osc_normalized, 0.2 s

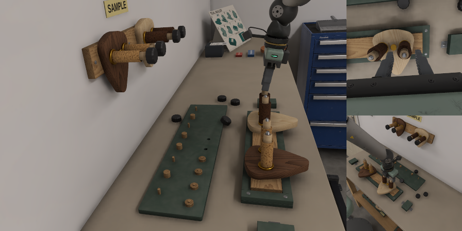R 400 -158 154, 18 0 -98, 1 -100 0, 43. Base. Camera 430 763 482, 27 -87 -42, -96 -26 -9

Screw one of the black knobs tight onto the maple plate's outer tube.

[-0.001, -0.001, 0.025, 0.000, 0.000, 0.000, 0.23, 0.000, 0.000, 0.000]
